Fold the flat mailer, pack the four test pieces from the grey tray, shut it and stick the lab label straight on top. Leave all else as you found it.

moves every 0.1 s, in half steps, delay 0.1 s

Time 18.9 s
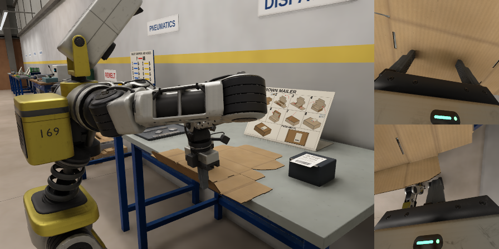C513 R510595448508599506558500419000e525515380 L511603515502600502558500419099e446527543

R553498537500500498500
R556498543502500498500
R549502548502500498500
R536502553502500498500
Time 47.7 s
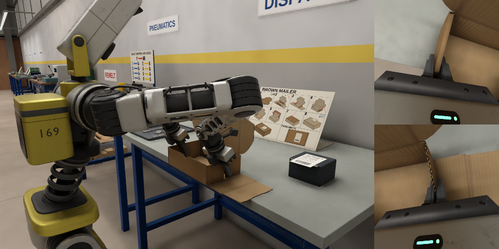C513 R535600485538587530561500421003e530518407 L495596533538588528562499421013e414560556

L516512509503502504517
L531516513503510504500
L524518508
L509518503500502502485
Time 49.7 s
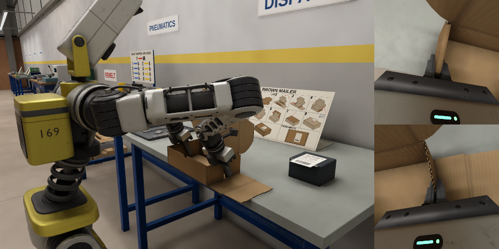C513 R535600485538587532562501422003e530518406 L499597536537588529558502419009e416558556

R500500500500500500500
hold
hold
R500502500
R500500500500500500500
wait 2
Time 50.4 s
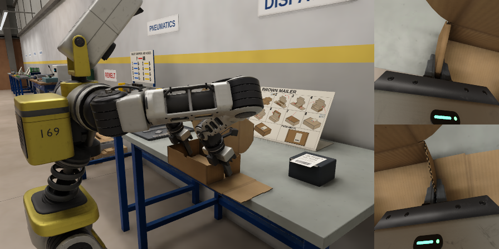C513 R535600485538587531562501421003e530518406 L499597537537588528558502418009e416558556

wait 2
R500500500500500500522 L502502498
R498496498498500500500 L502506498
R488468492494502503500 L500508498
R478436481490504510500 L498506500
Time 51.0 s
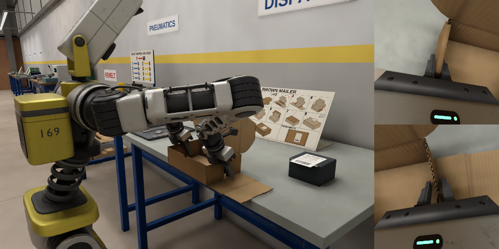C513 R534599484538588530561501421025e530518406 L499598536538588527558501418009e416558556

R473420472489504516500
R471424462492504524495 L500502500
R464452433500502536500e485484405
R453482405509498549479e475516368
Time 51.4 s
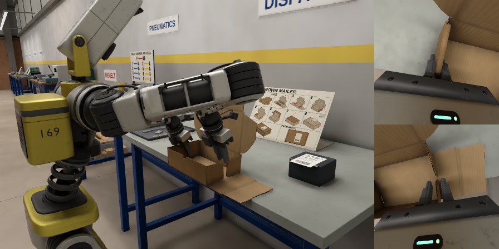C513 R528583477525594524559505419020e528510399 L499599536538588527558500418009e415559556

R444512402514496554500e467544358
R443534419521496549500e457560371
R464566445541506527500e442566380
R489586470558518506500e432566390
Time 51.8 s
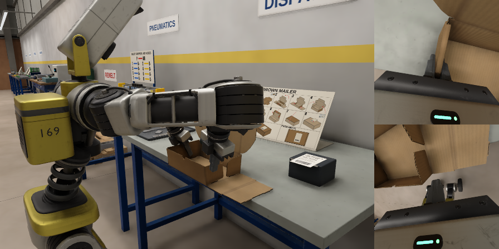C513 R517587458491592538553536424000e521517371 L499599536538588527558500418009e415559556

R500586480560522498500e435552418
R505578481558522496500e455534451
R505558485546518496500e476522478
R506532497524512496500e493520493 Le500502498
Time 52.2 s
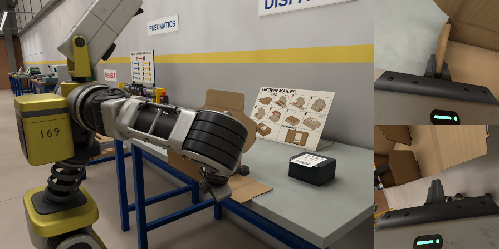C513 R517605454501567574542567439000e509528353 L499598536538588527558500418009e415559556

R505514507510508496500e498518500
R506508511508506499500e499520504
R506508511508504499500e496524501
R506508509506504499500
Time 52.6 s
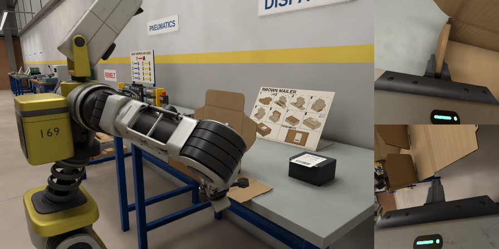C513 R518608455506560580541572443000e508533353 L499599536538588527558500418009e415559556

R508506509506506499500
R508506513508506497500
R506508513508506497500
R510508508506506499500
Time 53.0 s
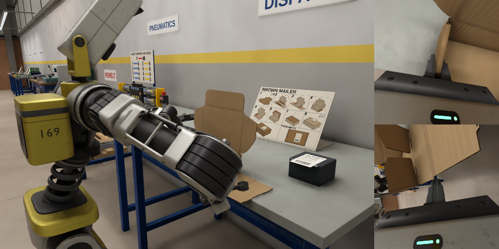C513 R519609457510556582540574445000e507539352 L499599536538588527558500418009e415559556

R509506507506506499500
R510506508508506497500
R510508508508508497500
R516496509
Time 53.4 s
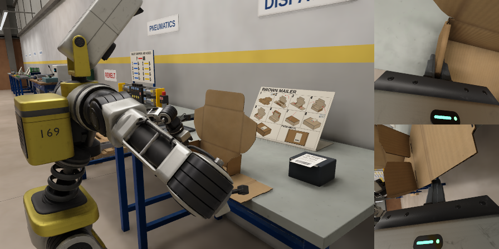C513 R521611459515551585538576447000e503546351 L499599536538588527558500418009e415559556

R522480510
R522464508500498500500
R513452502498496502500e520450500
R506450501499496504500e516448497
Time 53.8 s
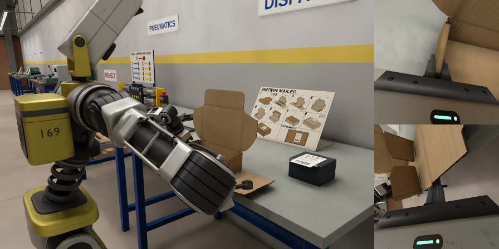C513 R525607461516550585538577448000e504545352 L499599537538588527559500419009e415559556

R501458504499494506500e515458505
R499462508499494506500e513468504
R498460514499494506500e509480503
R494456525497490509500e512490510
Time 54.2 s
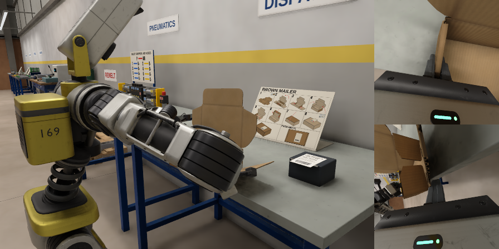C513 R526597462510552585537577448000e507536352 L499598536539589525558497419010e415559556

R495454527498488511516
R503446520502486512500
R508442513504486513540
R510440521504484513540
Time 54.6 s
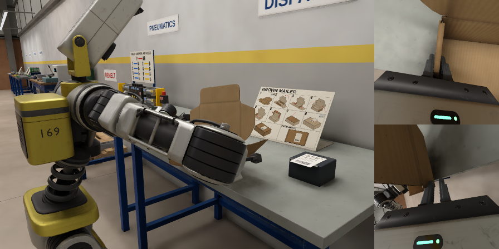C513 R527589465501554584535578449014e509534353 L499598537539589523558495419013e413559557

R514444532498484513540
R512464547493488507528
R502492560490492502505
R497514562489496496500
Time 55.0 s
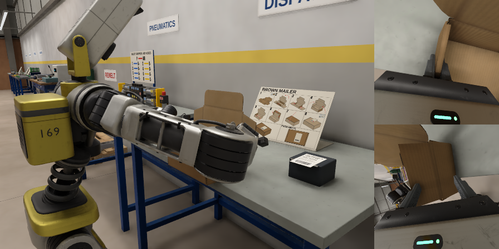C513 R529578473487556582535580451083e513536359 L499599536538589526558499419009e415559556

R498524557486500492494
R500532549484502489500
R501540540479502483492
R504540532471504475500
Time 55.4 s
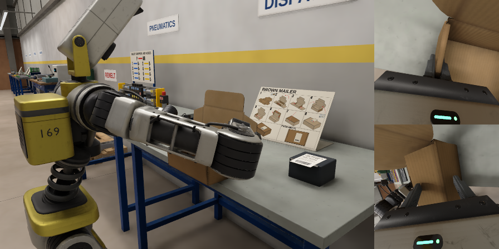C513 R528583485490565575541571443071e521540371 L499599537537589527558500419009e415559556

R508536521464506466491
R509530515458506459500
R508528513456506455489
R511528506458504459500
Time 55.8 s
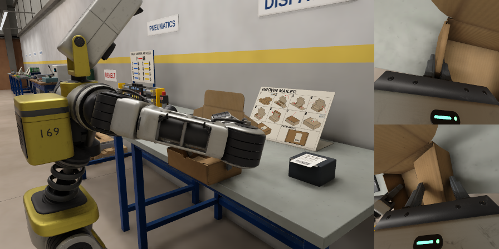C513 R530590489513584553554539425054e526540385 L498599537537589528559501419009e415559556

R509528503463502464490
R510532496473500474487
R507534495483500487487
R507534493489500494500
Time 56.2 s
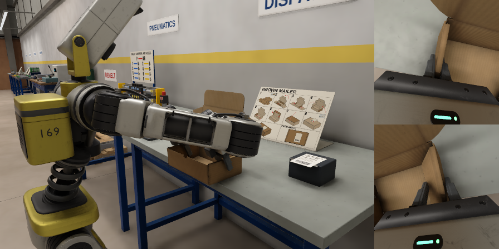C513 R533595488536588532558506418033e529540400 L498599537537589528559501419009e416559556

R503528493491498497490
R505520491496498499476
R504516489498498500490
R506516487496500501490
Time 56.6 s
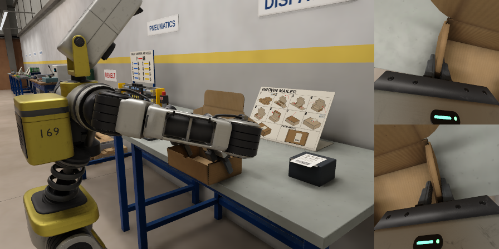C513 R534598487538588529558501419021e529541402 L498599537537589528559501419009e415559556

R506516487496502501490
R506514487496502501490
R506510489496500501492
R505506491496500501493
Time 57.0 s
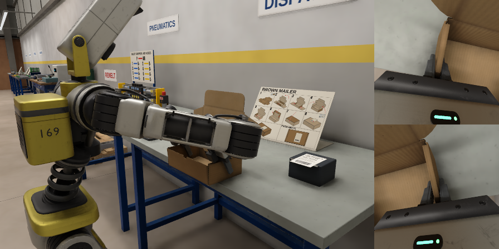C513 R535598486539588529558501419012e528541400 L499599537537589528559501419009e416559556

R503502493496500501495
R501498496498502502495
R500494500498502502495
R500494500498502502495
